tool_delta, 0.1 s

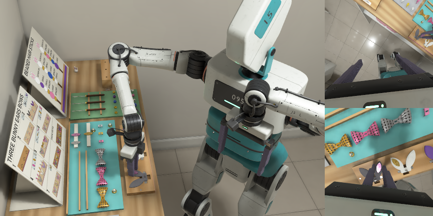R -73 1203 1028, 0 100 0, 33 0 94, 27. L 272 877 803, 0 100 0, -77 0 64, 128. Base. Camera 1235, 2 65 76, 100 -4 0

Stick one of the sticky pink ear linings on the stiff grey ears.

R500500500500500500505 B500500500
